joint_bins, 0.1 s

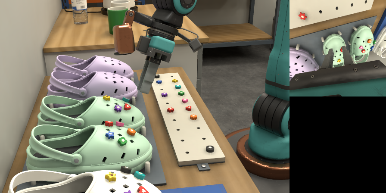R joints -50 -8 115 1 46 28, 442 465 109, 28 36 -89, -41 88 23, 26. Camera 264 1238 446, 20 -89 -41, -98 -21 -3

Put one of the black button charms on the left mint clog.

118 132 124 125 142 140 61
